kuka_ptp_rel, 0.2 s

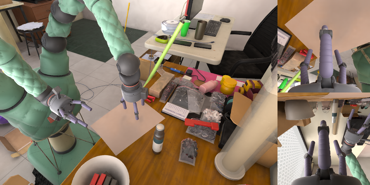R joints -25 4 71 113 27 -94 133, 454 -55 97, 100 -1 -5, -2 86 -50, 71. L joints -11 32 17 84 -32 54 14, 575 123 53, 3 10 -99, -30 -95 -11, 82. Torso joints 62. Camera 846 -292 582, -39 65 -65, 85 52 0

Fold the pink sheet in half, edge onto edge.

R: PTP_REL {A1 -0.53, A2 -1.20, A3 0.00, A4 0.40, A5 0.50, A6 0.75, A7 -0.31}
L: PTP_REL {A1 -0.07, A2 -1.22, A3 1.77, A4 -1.29, A5 0.30, A6 0.65, A7 -0.43}
SET_torso({t1 -12.0})
